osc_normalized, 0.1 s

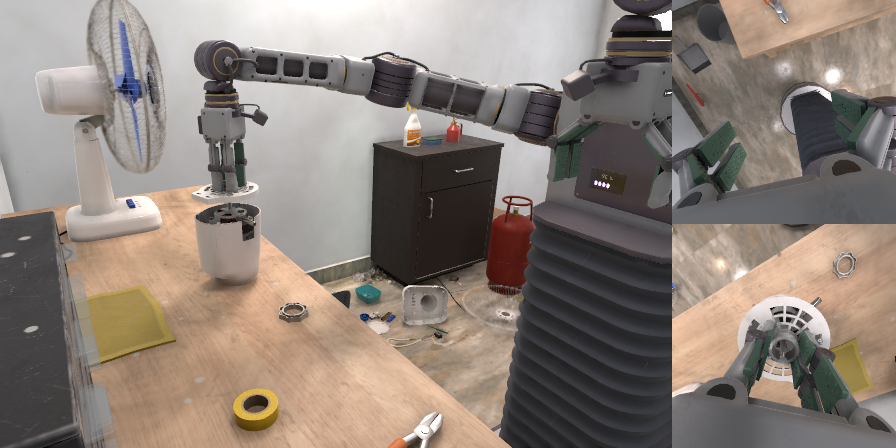R 712 -477 227, -1 1 -100, 70 72 0, 32. L 437 135 322, -1 0 -100, 0 -100 0, 112. Camera 1003 439 490, -48 -80 -36, -86 51 0

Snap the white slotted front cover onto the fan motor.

[-0.002, 0.000, -0.046, 0.000, 0.000, 0.000, 0.60, 0.000, 0.000, 0.000, 0.000, 0.000, 0.000, -1.00]
